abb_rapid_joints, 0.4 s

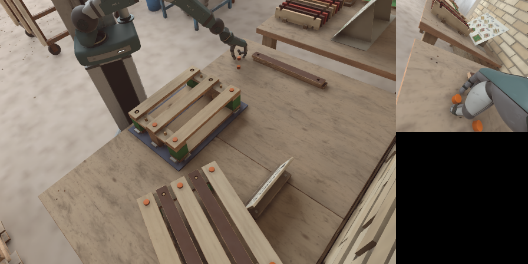R joints -77 67 70 5 0, 211 694 869, 0 0 -100, 23 97 0, 20, tips 15 23 125, 15 72 125, 7 43 74. Torso joints 729. Base. Camera 1323 185 1738, -62 11 -77, 32 94 -12
MoveAbsJ [-76.5,66.8,70.4,5.5,0.0], vmax, fine, tool0;
g_MoveTo 19.9;
Set_thumb [15.4,22.6,124.5];
Set_index [15.4,71.6,125.1];
Set_middle [6.7,43.5,73.8];
Set_torso [728.6];
Set_base [0.0,0.0,0.0];

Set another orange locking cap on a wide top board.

MoveAbsJ [-76.5,66.8,70.6,5.2,0.0], vmax, fine, tool0;
g_MoveTo 13.1;
Set_thumb [15.4,27.6,124.5];
Set_index [15.4,67.6,125.1];
Set_middle [6.7,43.5,73.2];
Set_base [-0.1,0.0,0.0];
